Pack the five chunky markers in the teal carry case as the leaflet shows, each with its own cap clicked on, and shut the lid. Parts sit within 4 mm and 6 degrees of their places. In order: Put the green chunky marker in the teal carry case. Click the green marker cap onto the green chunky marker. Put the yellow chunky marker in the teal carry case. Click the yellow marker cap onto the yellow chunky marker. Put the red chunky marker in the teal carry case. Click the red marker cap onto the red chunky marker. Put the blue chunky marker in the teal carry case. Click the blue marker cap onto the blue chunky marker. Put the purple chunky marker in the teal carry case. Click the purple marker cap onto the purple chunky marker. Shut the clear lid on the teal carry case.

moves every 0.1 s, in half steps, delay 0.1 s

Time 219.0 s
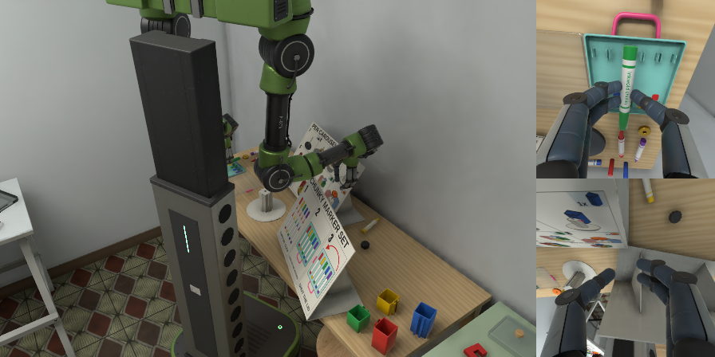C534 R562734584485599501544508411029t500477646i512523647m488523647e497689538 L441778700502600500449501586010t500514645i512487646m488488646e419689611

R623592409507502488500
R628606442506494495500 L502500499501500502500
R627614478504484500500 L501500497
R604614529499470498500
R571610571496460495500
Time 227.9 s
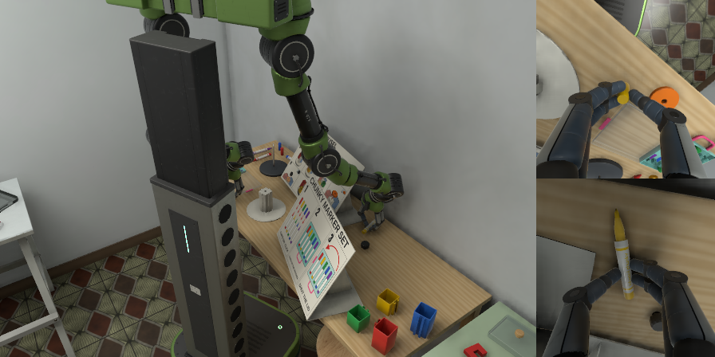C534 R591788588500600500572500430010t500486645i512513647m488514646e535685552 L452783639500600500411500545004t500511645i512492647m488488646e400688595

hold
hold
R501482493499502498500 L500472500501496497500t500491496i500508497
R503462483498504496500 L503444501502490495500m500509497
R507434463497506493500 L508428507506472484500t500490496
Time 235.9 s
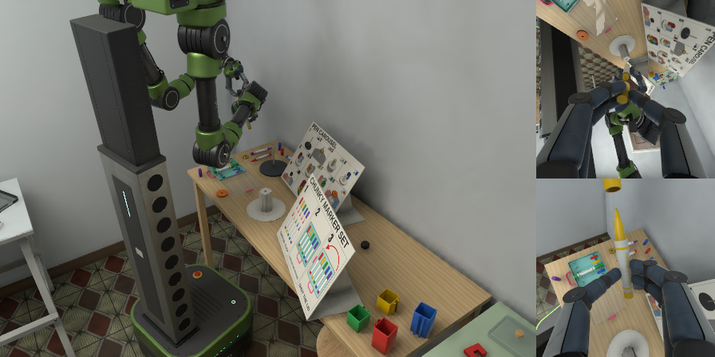C534 R470715684509572569597477512010t500486645i512513647m488514646e446689571 L462696708523566428594467500003t500511645i512492646m488489646e385685678

R499516498e501518502 L499516498e501518502
R499530498e501532502 L499530498e501532502
R499544498e501544502 L499542498e501544502
R499556498e500552500 L499556498e500552500
R499566498e500556500 L499564498e500556500
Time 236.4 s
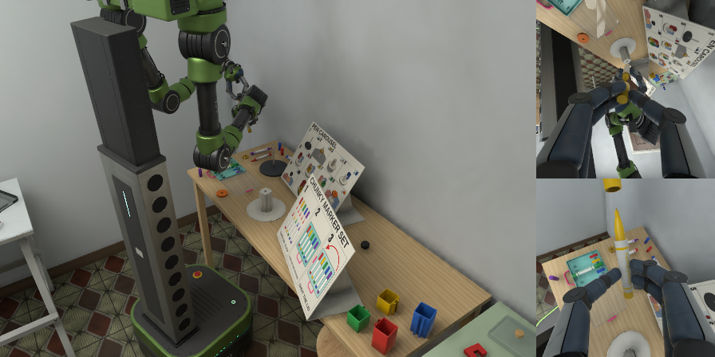C534 R470720684509572569597477512010t500486645i512513647m488514646e446693571 L462701708523566428594467500003t500511645i512492646m488489646e385688678

R499566498e500558500 L499566498e499558498
R499562498e500558500 L498562497e500558500
R499560496e500558500 L498560497e500558500
R499558496e500558500 L498558497e500558500
R499556498e501558502 L501556497e501558502
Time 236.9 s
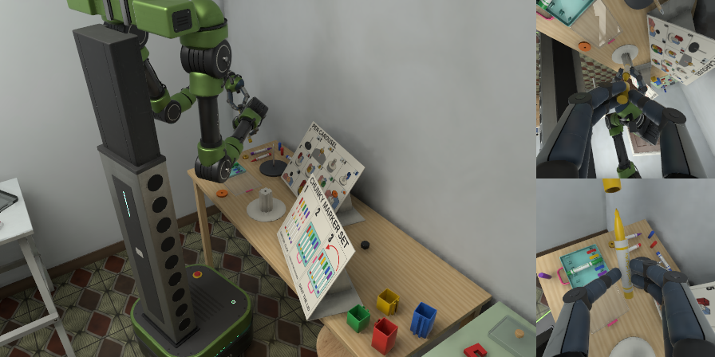C534 R470733684509572569597477512010t500486645i512513647m488514646e446704571 L462714708523566428594467500003t500511645i512492646m488489646e385699678

R499556498e501558502 L501556497e501558502
R499558498e501558502 L501556497t500491497m500512495e501558502
R499556498e501558502 L499556498e501558502
R499556498e501558502 L499556498e501558502
R499556498e501558502 L499556498e501558502
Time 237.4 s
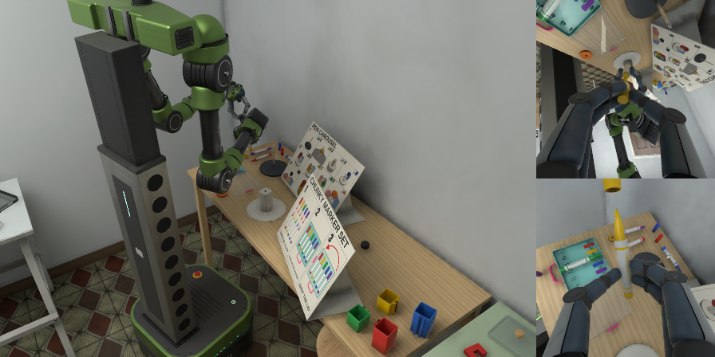C534 R470744684509572569597477512010t500486645i512513647m488514646e446715571 L462725708523566428594467500003t500512645i512493646m488490646e385711678

R499556498e501558502 L499556498e501558502
R499556498e501558502 L499556498t500489496m500511495e501558502
R499556498e501558502 L499556498e501558502
R499556498e501558502 L499556498e501558502
R499556498e501558502 L499556498e501558502
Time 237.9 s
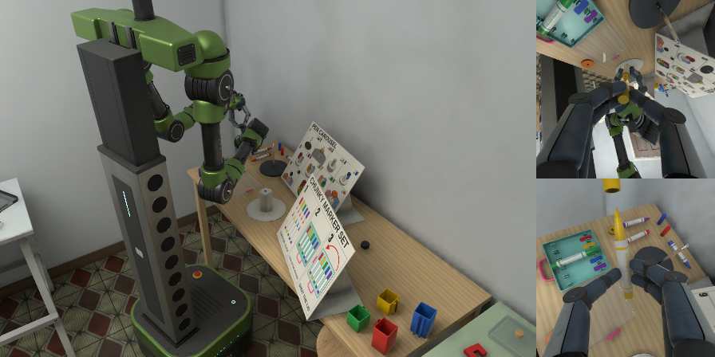C534 R470755684509572569597477512010t500486645i512513647m488514646e446727571 L462736708523566428594467500003t500512645i512493646m488490646e385722678

R499556498e501558502 L499556498e501558502
R499554498e501558502 L499552498e501558502
R499546498e502558503 L499546498e502556503
R499534498e502548503 L499534498e502546503
hold
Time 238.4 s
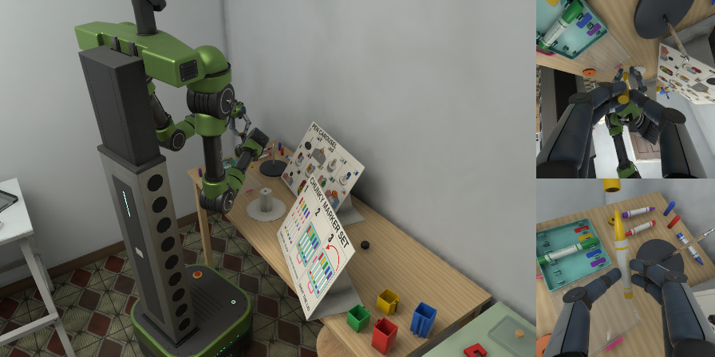C534 R470766684509572569597477512010t500486645i512513647m488514646e446738571 L462746708523566428594467500003t500512645i512493646m488490646e385733678

hold
hold
hold
R495492513502500499500
R491482526503498501500t500518492i500483493m500484492
R486472536t500526487i500477490m500478489
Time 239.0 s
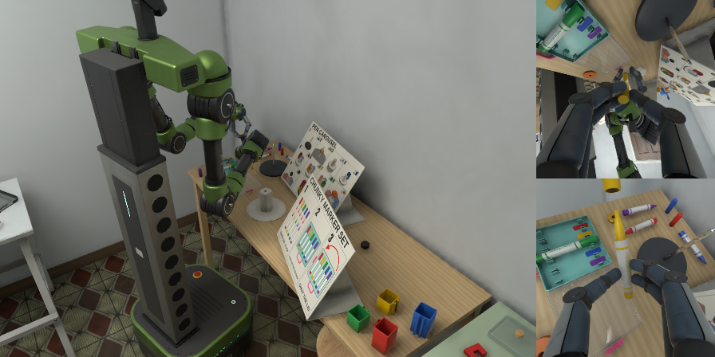C534 R469767684509572569597477512010t500486645i512513647m488514646e446742572 L462748708523566428594467500003t500512646i512493646m488490646e385737678

R486468536t500526486i500477489m500478489
R485470532
R487472528502500499500
R489478522
R491482518
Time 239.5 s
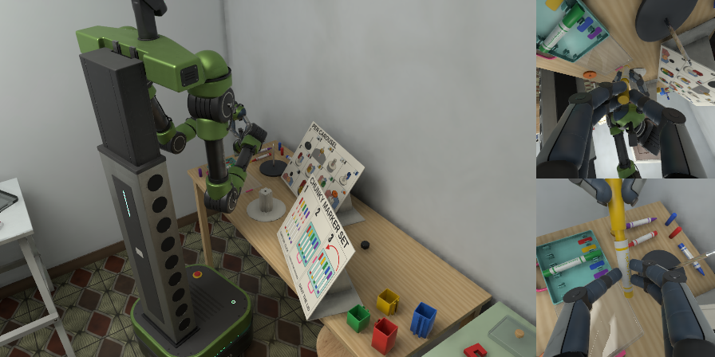C534 R467762691508572569597477512008t500487645i512512647m488513645e449742577 L462748708523566428594467500003t500512646i512493646m488490646e385737678

R493486512
R496490508 Lt500488495i500507498
hold
hold
hold
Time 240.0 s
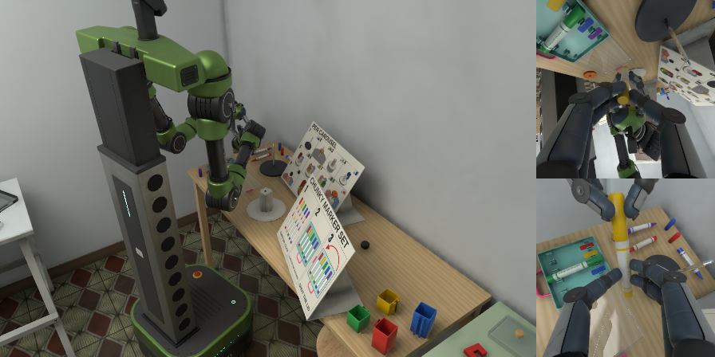C534 R466760693508572569597477512008t500487645i512513647m488512645e450742579 L462748709523566429594467500003t500511645i512493646m488490646e385737679

R498496501t500523488i500479490m500481491 L501502494t500492497i500506498m500508497
Rt500520490i500481491m500484492 L497498499t500497499i500502499m500503499
R500498500t500518492i500483493m500485494 L489482520502502499500t500501500i500499500m500499500
R499500498500500500500t500516493m500487494 L476464550511502498500t500502500i500498500m500498500
R497510495495508503500t500515494i500485494m500487495 L459452593532508493500t500503500i500497500m500497500
R492524491489520505500m500488495 L441448627555514489500t500503500i500496500m500497500
R477528501480538509500t500514494m500489495 L435454639566518487500t500511500i500486500m500489500
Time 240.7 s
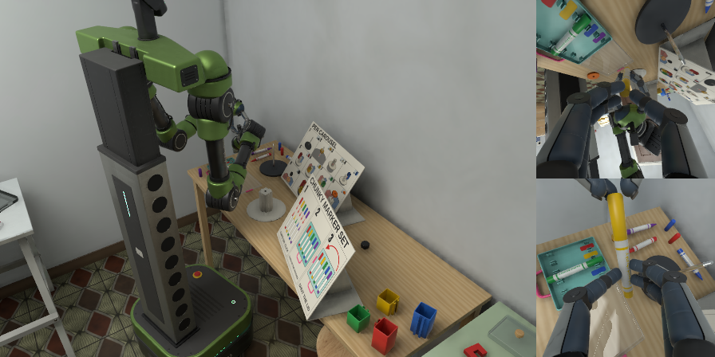C534 R466760694509572569597477512009t500487645i512513647m488513645e450742579 L459744715523569432594465497008t500514646i512490646m488487646e386735683

R461530514470554513500i500486494 L436460633565520489500t500512500i500485500m500489500
R449528528465566516500t500513495m500489496 L444468613556518493500m500491500
R443528534462572519500 L456476588544514497500
R441528535460576520500i500487494m500490496 L471486556529508500500
R441526535460576520500
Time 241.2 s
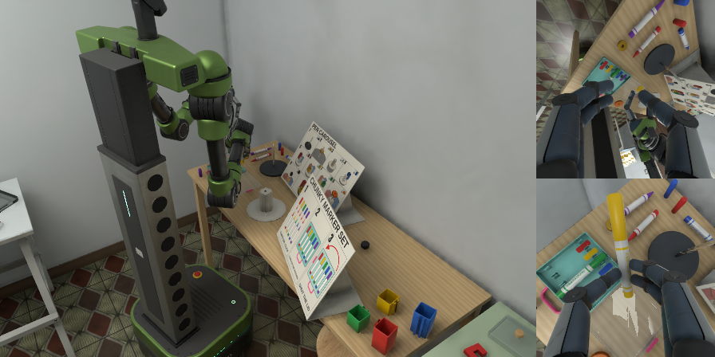C534 R460766696523584549597485482009t500486645i512513647m488513645e450742584 L448737740522589461589465472034t500526646i512475646m488475647e387730695

R443526537460576520500 L494494509507502500500
R444526535460576520500
R444528535460576520500
R446528534462574519500 L501498497
R450524534466568518500
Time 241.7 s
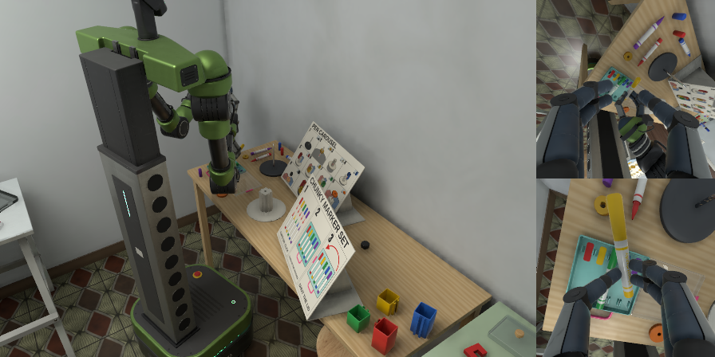C534 R449772703526596510578485440009t500486645i512512646m488513645e449739603 L446737744522592467589467468035t500527646i512474646m488474647e387729697

R456522528470560516500
R461524517477548513500
R466528506484534508500
R476522500
R486512497497508502500
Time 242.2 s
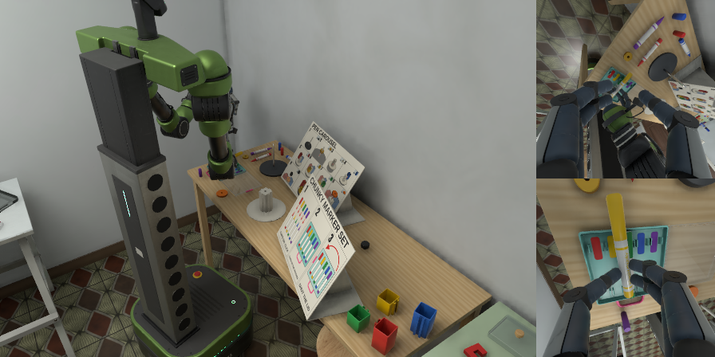C534 R440778707515597482552477418009t500486645i512512646m488513645e447733617 L446737744522592467589467468035t500527646i512474646m488474647e387729697

hold
hold
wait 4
R501498494 L501498494
hold
hold
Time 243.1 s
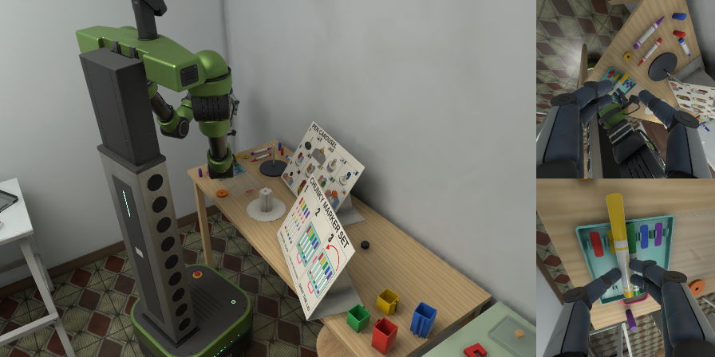C534 R438780707514597480549476416009t500486645i512512646m488513645e446733618 L446737744522592466589467468035t500527646i512474646m488474647e387729697

hold
L501498497
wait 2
R486502493498502501500
R472506490
R464514486498504501500
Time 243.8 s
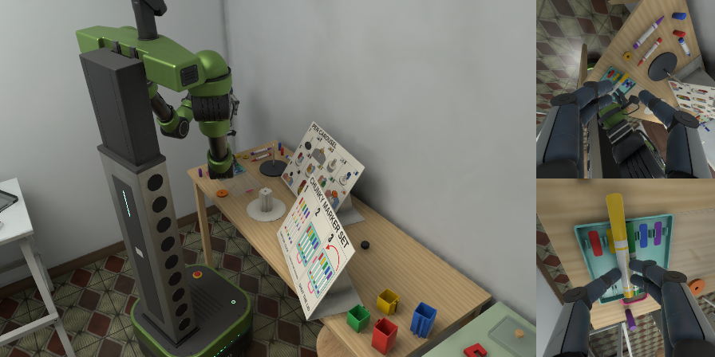C534 R438780707513597480549476416009t500486645i512512646m488513645e446733618 L446737744522592466589467468035t500527646i512474646m488474647e387729697

R465520488
R476524490
R487526495
R494522495
R498516497
